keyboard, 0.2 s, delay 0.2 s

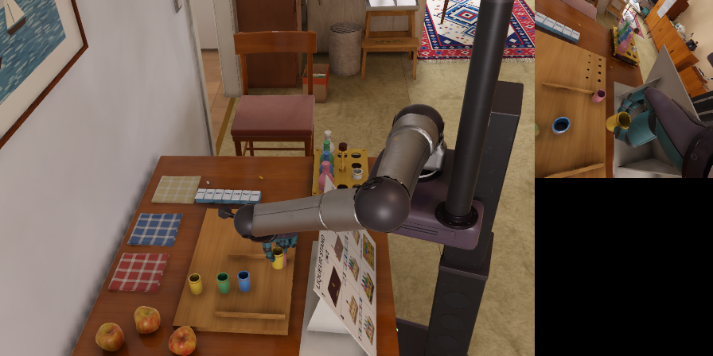R -44 1027 1017, 0 100 0, 56 0 83, 27, tips 15 26 124, 24 67 125, 6 68 125, -10 41 57, -22 41 52. Base. Camera 1200, -4 61 79, 100 7 0

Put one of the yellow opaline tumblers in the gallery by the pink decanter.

> d5 r16 w43 q2 x15 ring -1 2 0
